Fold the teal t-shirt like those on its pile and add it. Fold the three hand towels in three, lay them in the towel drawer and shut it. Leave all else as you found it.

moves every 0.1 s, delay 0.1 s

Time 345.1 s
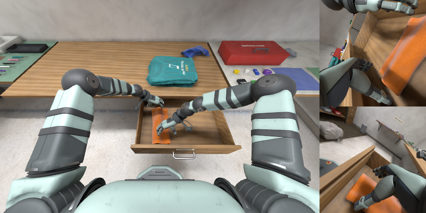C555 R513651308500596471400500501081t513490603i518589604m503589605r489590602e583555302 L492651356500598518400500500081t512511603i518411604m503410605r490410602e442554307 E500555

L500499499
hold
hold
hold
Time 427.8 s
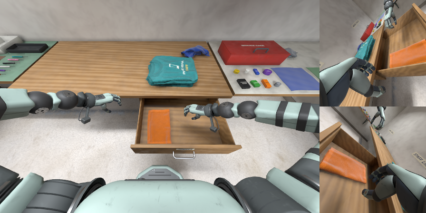C555 R545633327485598512417480552033t512517604i518562605m503562605r489563602e616551272 L443615328513598511426517435048t512491604i518431605m503431605r489429602e397524261 E500555

R521475496501511504500t500498500i500501500m500501500r500501500
R521476495502511503500t501496500i500504500m500504500r500504500
R520478496502510503500t501493500i500507500m500506500r500507500
R512486497t500493500i500508500m500507500r500508500
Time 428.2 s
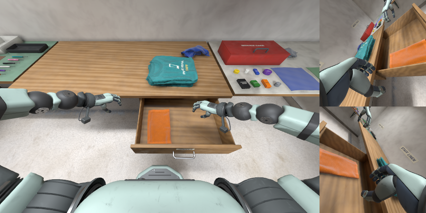C555 R554623326482597518428475564040t512513604i518565605m503566605r489566602e624555255 L443615329513598511426517435048t512491604i518431605m503431605r489429602e397524261 E500555

hold
R500499500i500502500
hold
hold
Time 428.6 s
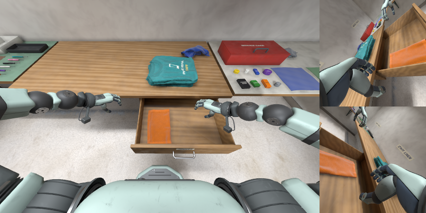C555 R556620326481597518430474566052t512507604i518572605m503572605r489573602e626559250 L443616329513598511426517435048t512491604i518431605m503431605r489429602e397524261 E500555

R500499498500501500500
R500497498 L500498499
R500493499500500500500e500493501 L500493499e500495501
R500487499e499485502 L500487499e500488501
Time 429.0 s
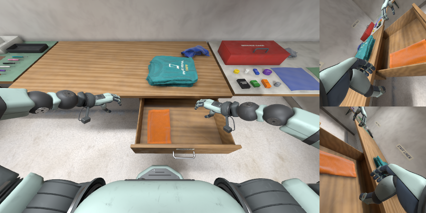C555 R556620325481597518430474567052t512507604i518572605m503572605r489573602e626559250 L443615329513598511426517435048t512491604i518431605m503431605r489429602e397524261 E500555

R500481499e499480501 L500481499e500482501
R500476499e500479500 L500476499e501479499
R500474499e500478500 L500474499e501477498
R500476499e500478500 L500476499e501478499
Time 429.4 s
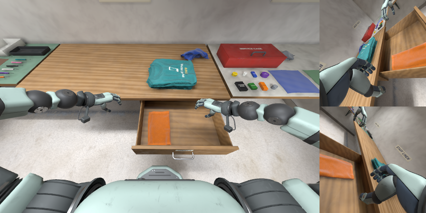C555 R556619326481597518430474567052t512507604i518572605m503572605r489573602e626560249 L443614329513598511426517435048t512491604i518431605m503431605r489429602e397525261 E500555

R500480498e500479501 L499481499e500481501
R500481499e500480501 L499481499e500481501
R500479499e500479501 L500479499e500480501
R500479499e500478501 L500479499e500480501
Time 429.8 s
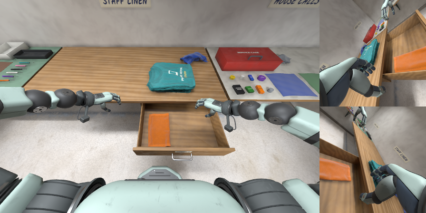C555 R556618326481597518430474567052t512507604i518572605m503572605r489573602e626560249 L443613329513598511426517435048t512491604i518431605m503431605r489429602e397524260 E500555

R500479498e500478501 L500479499e500480501
R500479499e500478501 L500480499e500480501
R500480499e500479502 L500481499e500481502
R500480499e500479501 L500480499e500480501
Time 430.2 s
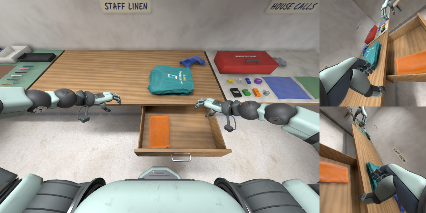C555 R556618326481597518430474567052t512507604i518572605m503572605r489573602e626560249 L443614329513598511426517435048t512491604i518431605m503431605r489429602e397524260 E500555

R500479499e500479501 L500479499e500480501
R500479498e500479501 L499479498e500480501
R500483498e499478502 L499483498e499482503
R500489499e499482503 L500489499e499487505
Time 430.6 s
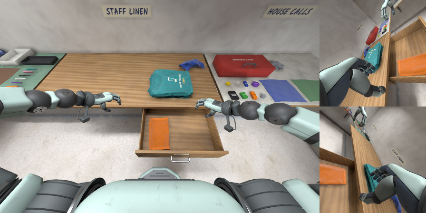C555 R556618325481596518430474567052t512507604i518572605m503572605r489573602e626560249 L442614328513598511426517435048t512491604i518431605m503431605r489429602e397524260 E500555

Le499494504
R500499499
hold
hold
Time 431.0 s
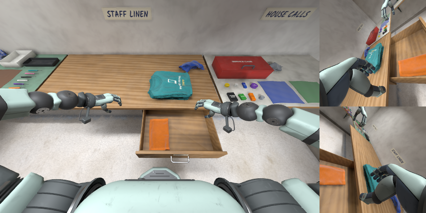C555 R556620325481597518430474567052t512507604i518572605m503572605r489573602e626559250 L443616329513598511426517435048t512491604i518431605m503431605r489429602e397524261 E500555

hold
hold
B501497500
B503491500
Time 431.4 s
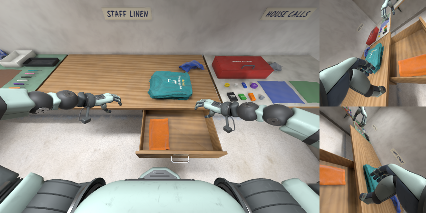C555 R556620325481597518430474567052t512507604i518572605m503572605r489573602e626559250 L443616329513598511426518435048t512491604i518431605m503431605r489429602e397524262 E500555

B505484500
B506478500
B508473500
B510467501
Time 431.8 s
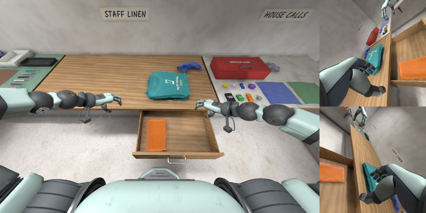C555 R556620326481597518430474567052t512507604i518572605m503572605r489573602e625559249 L443616329514598511426518435048t512491604i518431605m503431605r489429602e396524261 E500555

B511462501
B512458500
B514453500
B516448501
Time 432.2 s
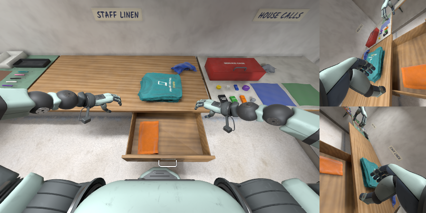C555 R556620326481597518430474567052t512507604i518572605m503572605r489573602e627559250 L443616329514598511426518435048t512491604i518431605m503431605r489429602e398524262 E500555

B516444501
B517441500
B518439500
B519436501
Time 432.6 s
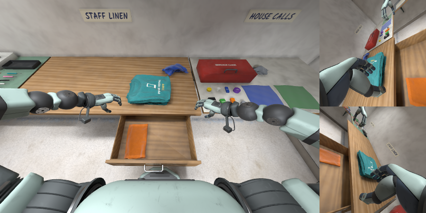C555 R556620326481597518430474567052t512507604i518572605m503572605r489573602e626559250 L443615329513598511426517435048t512491604i518431605m503431605r489429602e397524262 E500555

B520434501
L500499499 B520432501
B520432501
B520431501
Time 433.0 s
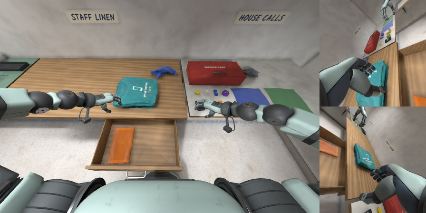C555 R556620325481597518430474567052t512507604i518572605m503572605r489573602e622559248 L443616329513598511426517435048t512491604i518431605m503431605r489429602e393524260 E500555

B521431501
B520432500
B520433500
B519435501
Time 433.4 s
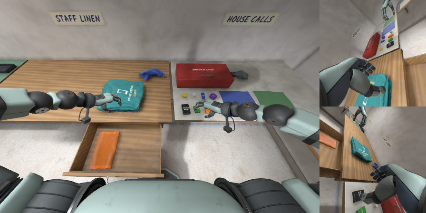C555 R556620325481597518430474567052t512507604i518572605m503572605r489573602e622559248 L443615328513598511426517435048t512491604i518431605m503431605r489429602e393524260 E500555

B519437501
B518441501
B517443500
B515447501
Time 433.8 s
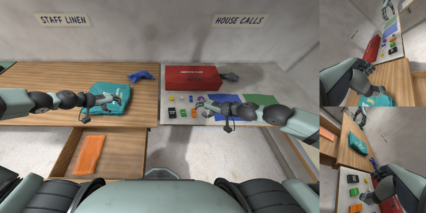C555 R556620325481596518430474567052t512507604i518572605m503572605r489573602e622559248 L442615328513598511426517435048t512491604i518431605m503431605r489429602e393524260 E500555

B514451501
B513456501
B512461500
B510466500
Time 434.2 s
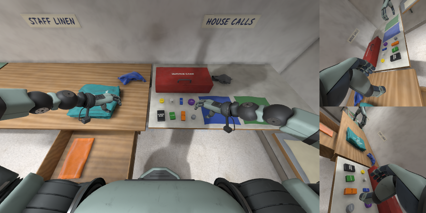C555 R556620325481596518430474567052t512507604i518572605m503572605r489573602e623559249 L442615328513598511426517435048t512491604i518431605m503431605r489429602e394524260 E500555

B508471500
B507477500
B505483500
B503489500
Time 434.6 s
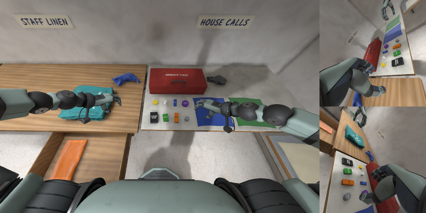C555 R555620325481596518430474567052t512507604i518572605m503572605r489573602e625559249 L442615328513599511426517435048t512491604i518431605m503431605r489429602e396524261 E500555

B502495500
B504499500
B511500500
B521499501
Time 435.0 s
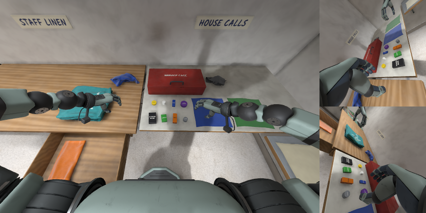C555 R556620326481596518430474567052t512507604i518572605m503572605r489573602e626559250 L442615329513598511426518435048t512491604i518431605m503431605r489429602e397524261 E500555

B530498501
B538498500
B545498500
B550498500
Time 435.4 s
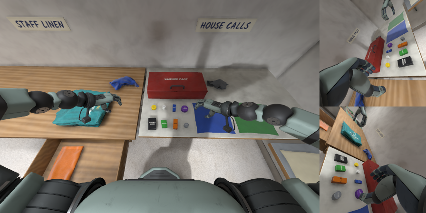C555 R556620326481596518430474567052t512507604i518572605m503572605r489573602e626559248 L443615329513598511426517435048t512491604i518431605m503431605r489429602e397524260 E500555

B552497500
B555497500
B556497501
B554498501
